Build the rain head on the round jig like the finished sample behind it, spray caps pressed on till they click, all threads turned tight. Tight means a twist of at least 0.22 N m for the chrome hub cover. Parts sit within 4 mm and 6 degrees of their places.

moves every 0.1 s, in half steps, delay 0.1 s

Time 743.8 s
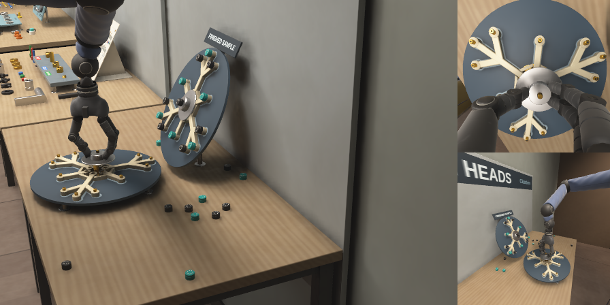C523 R398678684500600501600500496034t500481676i515536678m485538677e432545592

hold
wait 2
R496496497
Rt500516494
hold
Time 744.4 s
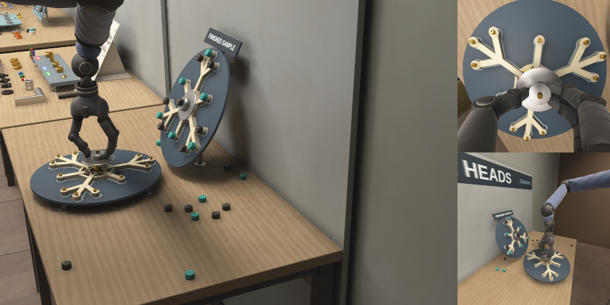C523 R398678683500600501600500496034t500481676i515536678m485538677e431545592

hold
R487506502498500498500
R481514502497500495500
R483516503
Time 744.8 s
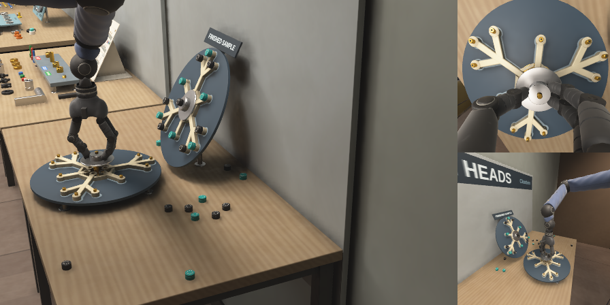C523 R396681683501600499600499496034t500480676i515536678m485537677e432546595

R489514502498500498500
R494512499
R496510497
R498508498
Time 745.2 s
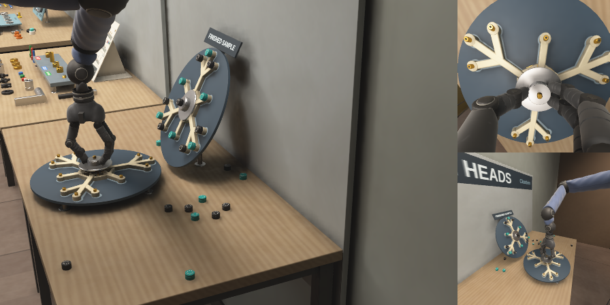C523 R396684683502600499600498496034t500480676i515536678m485537677e432548597

R498506500500506500500
R497502504500540500500
R500500508500578500500
R502500509500596500500e497510504
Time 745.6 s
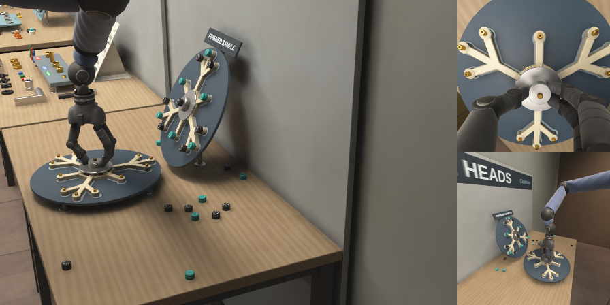C523 R396684684500600499592499460034t500480676i515536678m485538678e432549597

R504500509498598498500e501504504
R505500507498602498500e500508502
R507500505500604500500
R507500503500606500500
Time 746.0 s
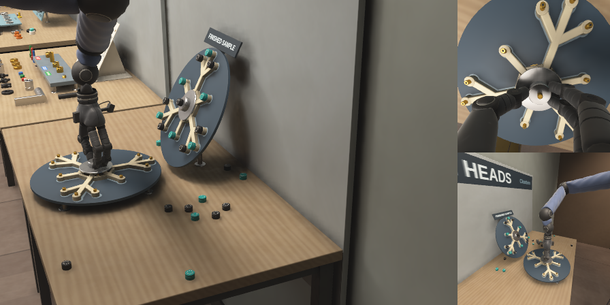C523 R397684686499600499549499413034t500480676i515536678m485538678e432550596

R508500502500604500500e498504491
R508500500500606500500
R509500498500604500500
R509500496498604500500
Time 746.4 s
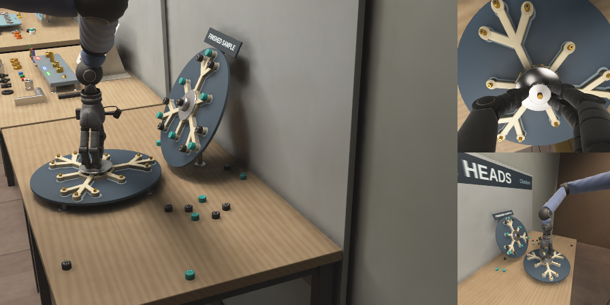C523 R400684686498600500475500403034t500480676i515536678m485538678e431552593

R507500493500604500500
R506500491500606500500e496502477
R504500489500602500500
R502500490500600500500
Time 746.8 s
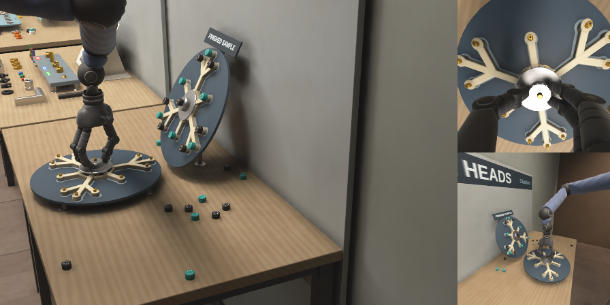C523 R401685684499600502415500447034t500481676i515536678m485538678e430553590

R500500488500600500500
R498500487500598500500e496506481
R496500487500598500500e497500483
R494500489500596500500
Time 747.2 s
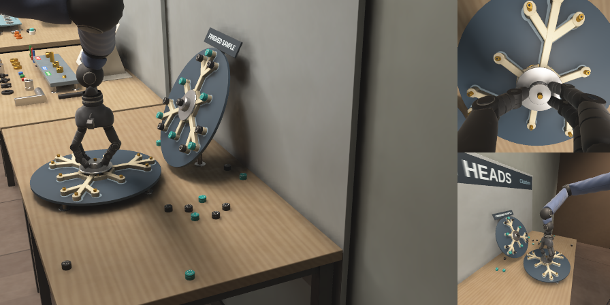C523 R401685682500600503401500516034t500481676i515536678m485538678e430554586

R492500488502598500500
R492500490502598500500
R489500492500594500500
R489500494500594500500e499506496
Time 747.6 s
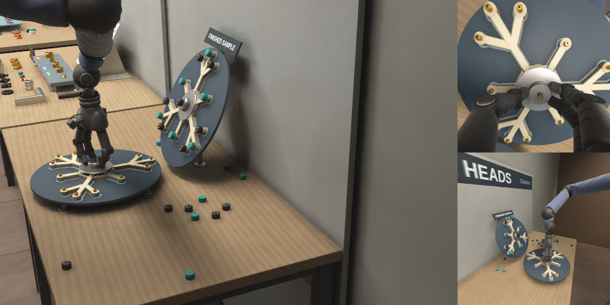C523 R400685681502600503435499576034t500481676i515536678m485538678e429556584

R487500495500596500500e500504500
R487500495502596500500e498504500
R486500497502596500500e498506498
R486500499500596500500e499510504
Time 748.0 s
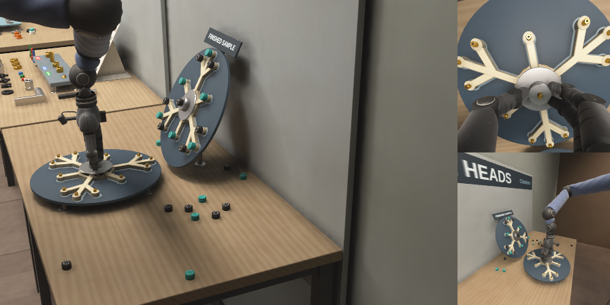C523 R398685680503600502500498600034t500481676i515536678m485538678e429556585

R487500502500594500500e500508508
R487500504502594500500
R489500506502596500500
R491500506500590500500
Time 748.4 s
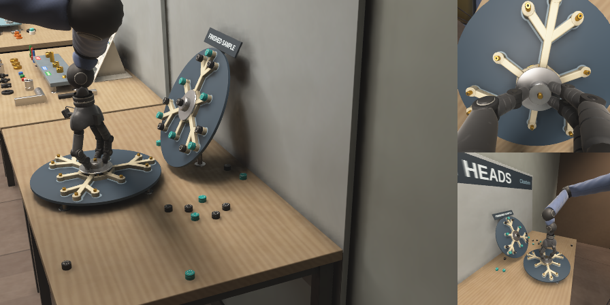C523 R397685681502600500564498577034t500481676i515536678m485538678e429558588

R491500504500564498500
R493500503500538498500
R496500501500516498500
hold
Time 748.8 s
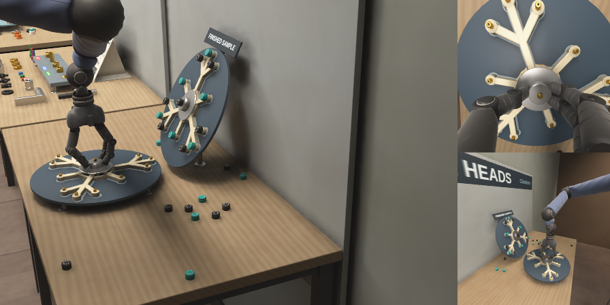C523 R396685682503600499585498552034t500481676i515536678m485538678e429560589

hold
R496502499502498502500t500511496i500486497m500489498
R498502498503494505500t500504499i500495499m500496499
R498498498502486502500t500499500i500501500m500501500
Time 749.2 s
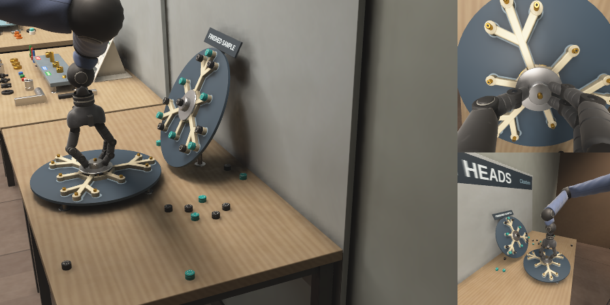C523 R396685682501600500584499554034t500480676i515536678m485538678e429559587

R497496495500472500500t500498500i500502500m500502500e501490496
R501496496500446500500t500497500i500503500m500504500
R505496497500420500500t500496500i500504500m500504500
R505498497500408498500t500480500i500509500m500510500
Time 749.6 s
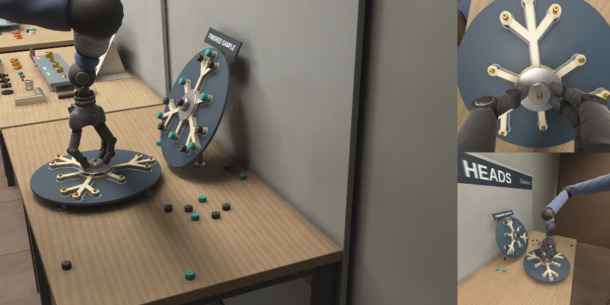C523 R397685681500600501552499585043t500475676i515541678m485542678e429558587

R506498499500406498500t500480500i500506500m500506500e501492496
R506498501500406500500i500502500m500502500
R506496503498404500500i500497500m500497500
R504496503500400500500t500499500i500495500m500495500
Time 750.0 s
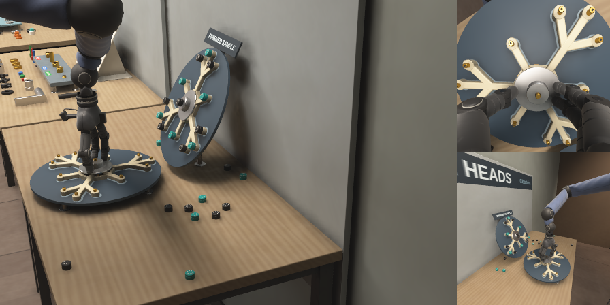C523 R399685681501600500484500599065t500457676i515544678m485546678e429557587

R501498504500402500500i500495500m500495500e501494506
R499498504500402500500i500497500m500496500
R497496506500400498500
R497496506500400498500t500502500i500498500m500498500e501496506
